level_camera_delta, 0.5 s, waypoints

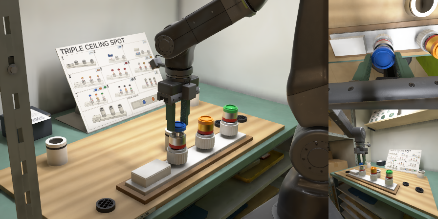R 41 419 991, 0 100 0, 67 0 75, 43. Base. Camera 574, 1 36 93, 100 -1 0

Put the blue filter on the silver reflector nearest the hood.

R500520500500500500516 B500500500
